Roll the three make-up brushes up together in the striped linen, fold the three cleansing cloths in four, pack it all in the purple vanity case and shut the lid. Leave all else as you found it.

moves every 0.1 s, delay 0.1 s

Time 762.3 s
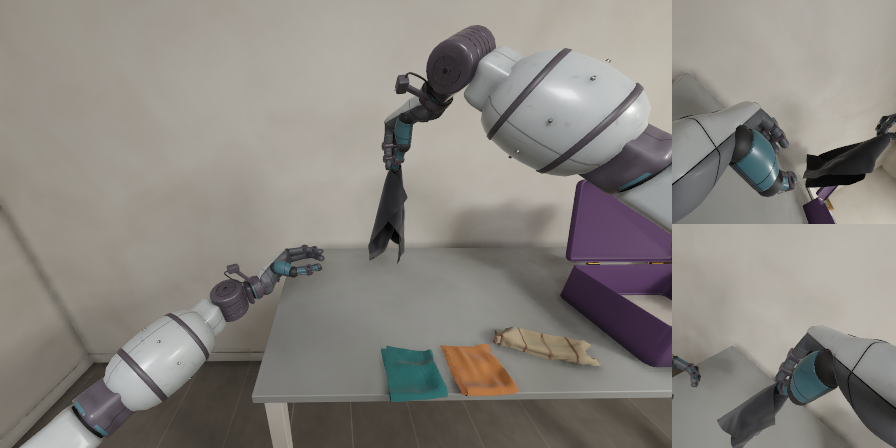C524 R541527407495598517475483595000t521554651i530566654m506564653e628533309 L491597401599488501502506400044t521474653i530410655m506410655e386618276 E500524

L522503486507486494500
L523503489507486494500
L524502491507486494500
L525503492507486494500
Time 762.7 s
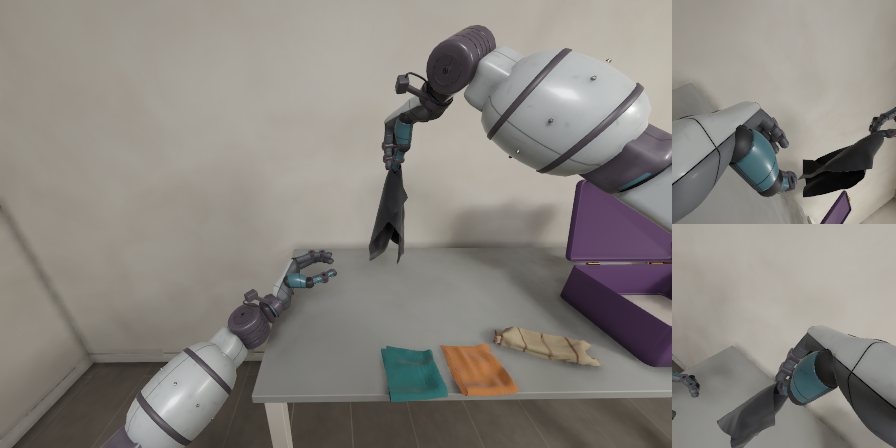C524 R541527407495598517475483595000t521554651i530566654m506564653e628533309 L500598397596480519523515404044t521474653i530410655m506410655e398635265 E500524

L526502494507486494500
L525502495507487494500
L524502496506488494500e591529472
R500502503 L497499502501499500500
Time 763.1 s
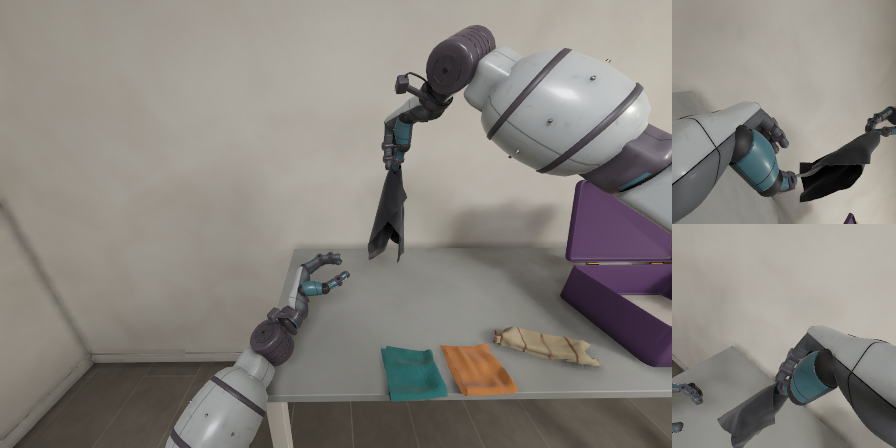C524 R541527407495598517475482595000t521554651i530566654m506564653e628533309 L506598396592474530536521409044t521474653i530410655m506410655e420650258 E500524

hold
L499500502500500500500
hold
hold
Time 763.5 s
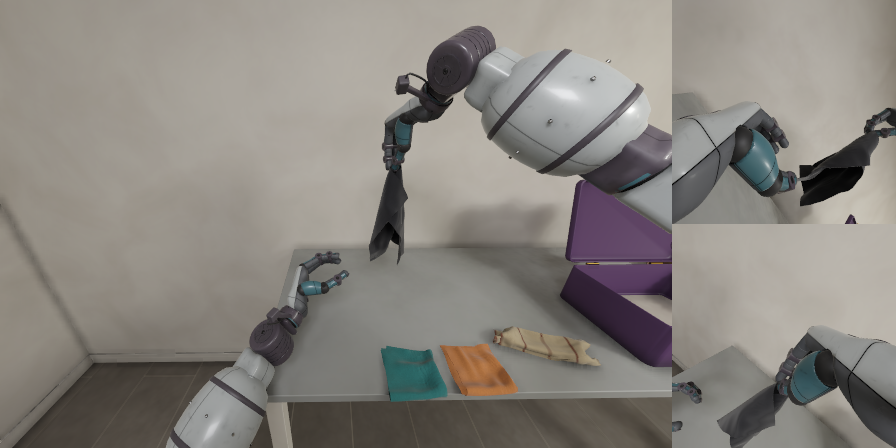C524 R541527408495598517475483595000t521554651i530566654m506564653e628534309 L506597396591474531537521409044t521474653i530410655m506410655e421650257 E500524

hold
hold
hold
hold
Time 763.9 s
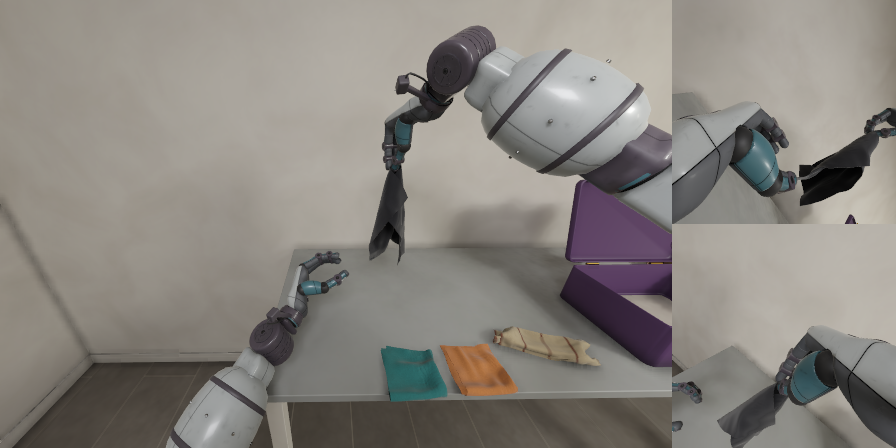C524 R541527408495598517475482595000t521554651i530566654m506564653e628534309 L506597396591473531536521409044t521474653i530410655m506410655e421650257 E500524

hold
hold
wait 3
Le493497502
hold
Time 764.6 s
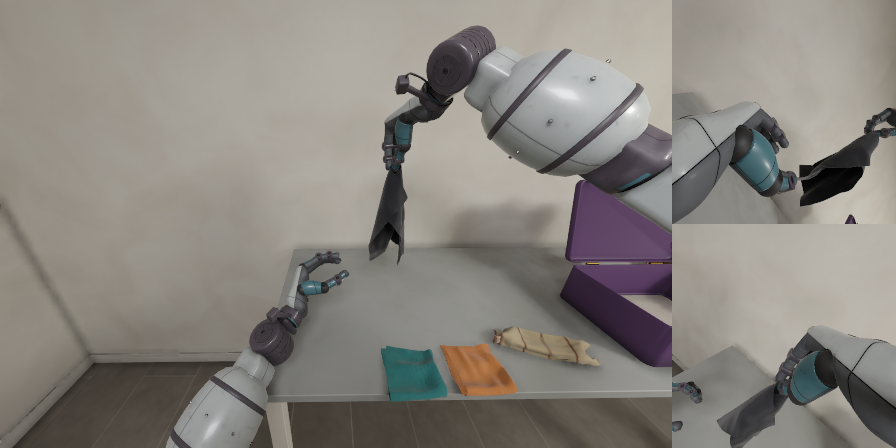C524 R541527408495598517475482595000t521554651i530566654m506564653e628534309 L506597396591473531537521409044t521474653i530410655m506410655e421650257 E500524

hold
Le495497502
hold
R500500500 L500500500
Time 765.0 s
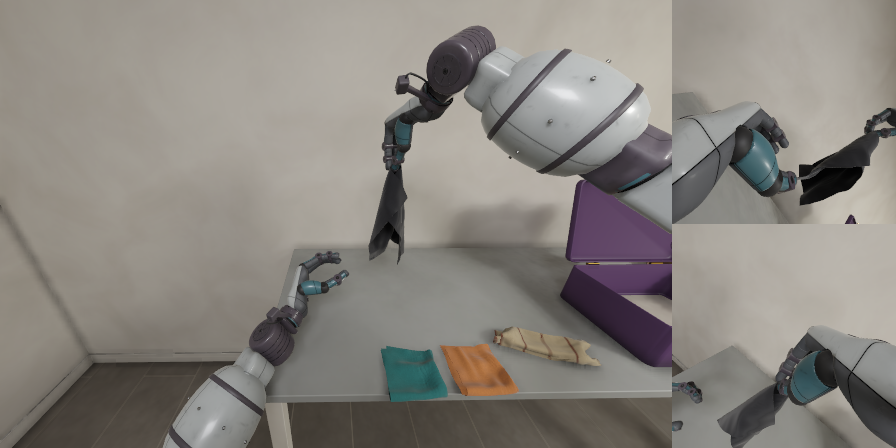C524 R541528408495598517475483595000t521554651i530566654m506564653e628534309 L506597396591474531536521409044t521474653i530410655m506410655e419649258 E500524

hold
hold
hold
hold
hold
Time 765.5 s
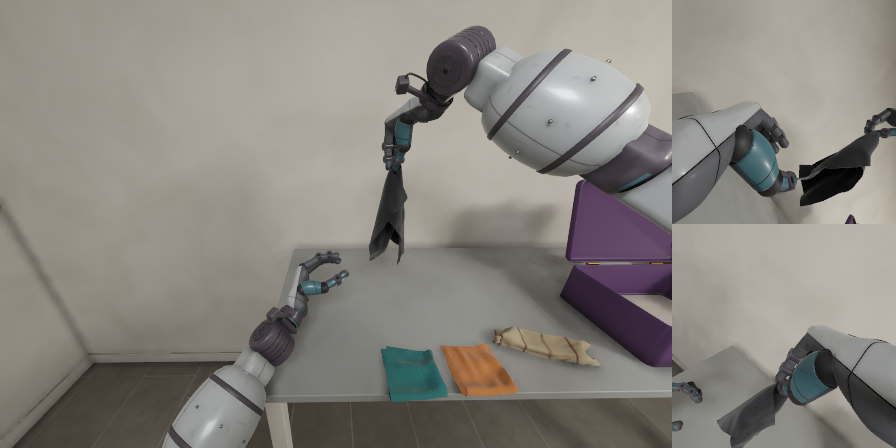C524 R541528407495598517475483595000t521554651i530566654m506564653e628533309 L506598396591474531536521409044t521474653i530410655m506410655e419649258 E500524

hold
R500495500 L500494499
R500489500 L500488499
R499483500 L500481499
R499480499 L500478499
R500478500 L500474498
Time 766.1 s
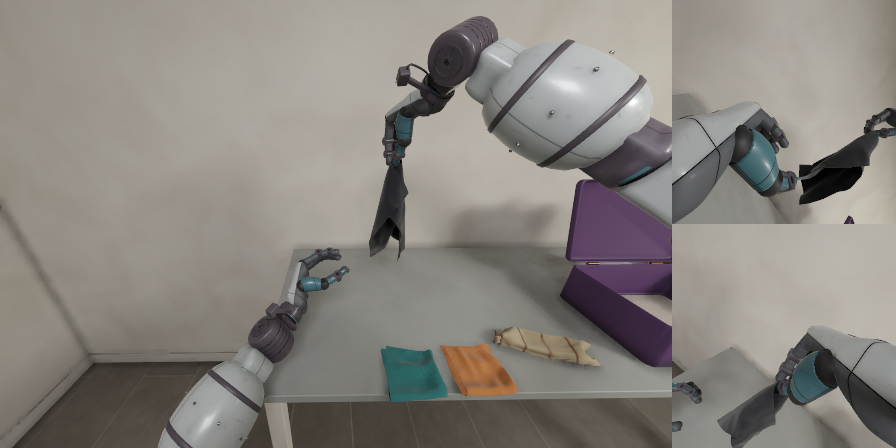C524 R541524408495598517475483595000t521554651i530566654m506564653e627532309 L506593395591474531536521409044t521474653i530410655m506410655e415647260 E500524

R501478500 L499475498e477482515
R500480500 L500476498e478482515
R500483500 L499480499e481484513
R500486500 L500485499e487488509
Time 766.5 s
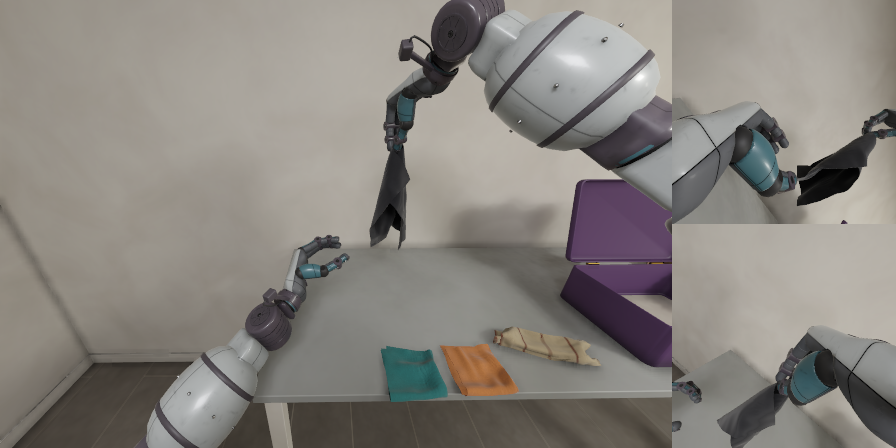C524 R541515408495598517475483595000t521554651i530566654m506564653e624527310 L506583395591473531537521409044t521474653i530410655m506410655e407640266 E500524

R500490500 L500488499e491491507
R500495500 Le495495503
L500498500
hold
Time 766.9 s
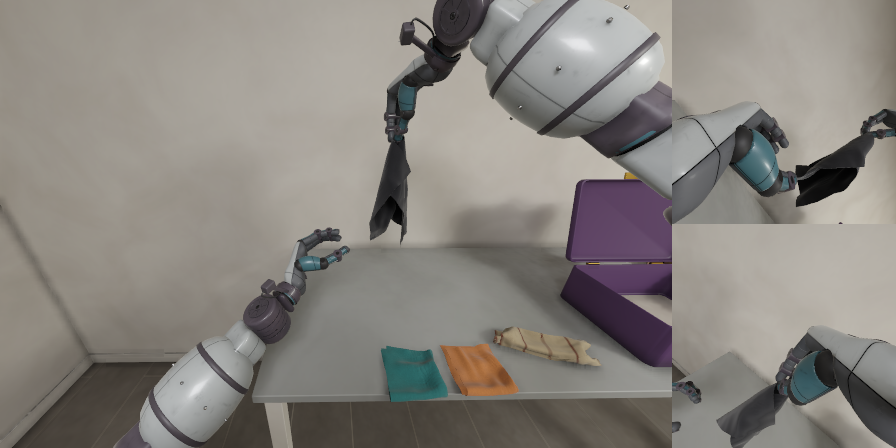C524 R541510407495598517475483595000t521554651i530566654m506564653e623524311 L506578394591474531536521409044t521474653i530410655m506410655e403636268 E500524

R500500500
hold
L500500500
hold
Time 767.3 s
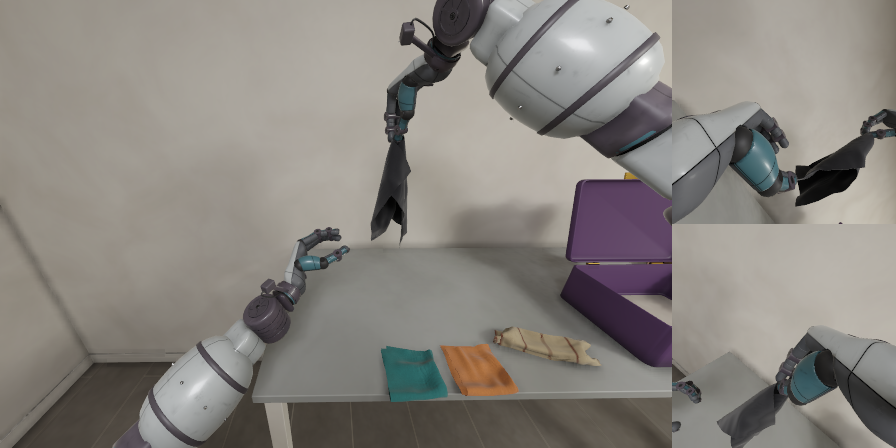C524 R541510407495598517475483595000t521554651i530566654m506564653e623524311 L506577394591474531536521409044t521474653i530410655m506410655e403636269 E500524

hold
R499499500
hold
hold
hold
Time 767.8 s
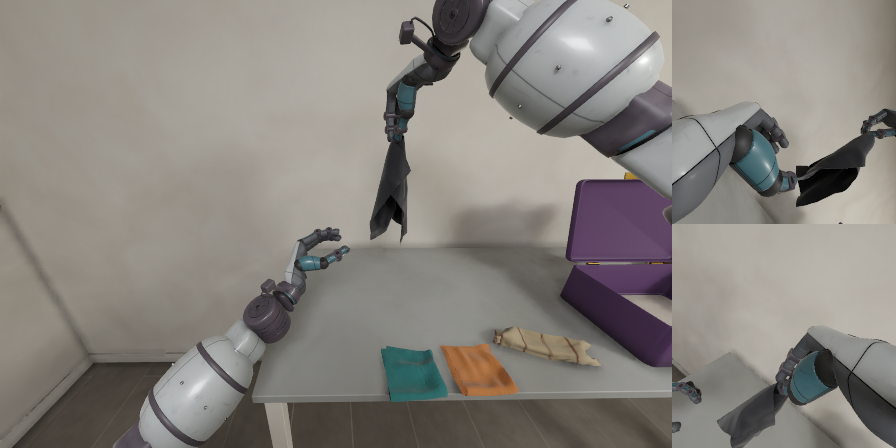C524 R541510407495598517475483595000t521554651i530566654m506564653e623524311 L506578394591474531536521409044t521474653i530410655m506410655e403636269 E500524

hold
hold
hold
hold
Le493494503
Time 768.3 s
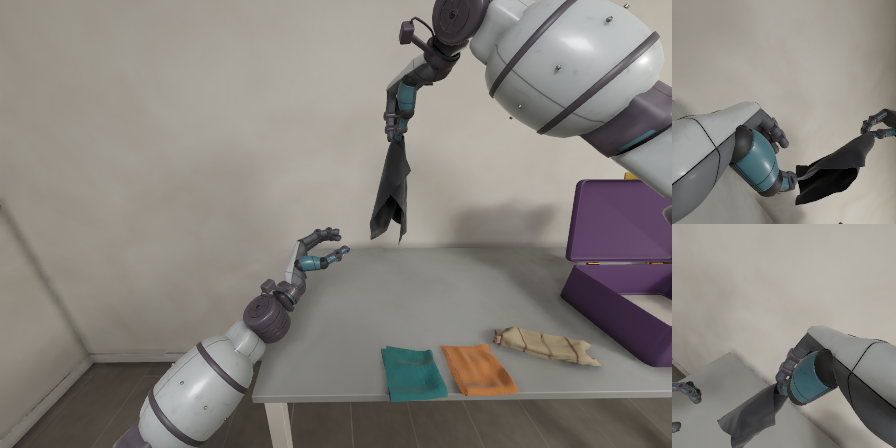C524 R541510407495598517475483595000t521554651i530566654m506564653e623524311 L506578394591474531536521409044t521474653i530410655m506410655e403636269 E500524

Le488489506
Le486487507
Le485486507
Le484483509
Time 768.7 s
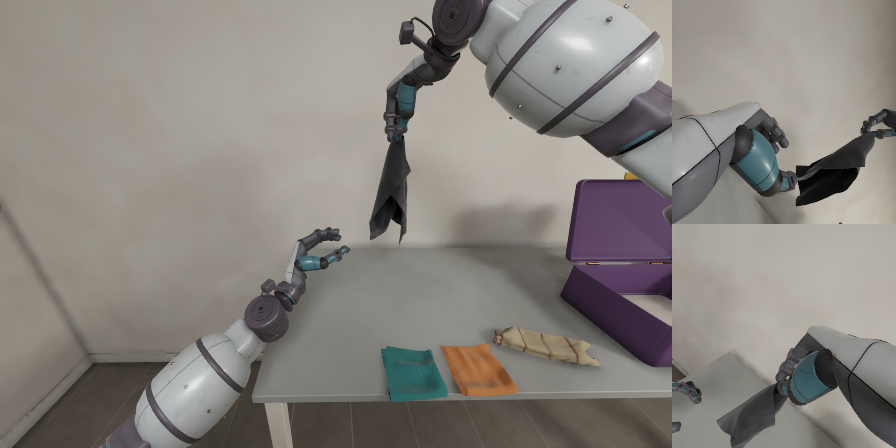C524 R541510407495598517475483595000t521554651i530566654m506564653e623524311 L506578394591473531537521409044t521474653i530410655m506410655e399632270 E500524

Le481479510
L501500500e479475512
Le478471514
L500500500e477468515
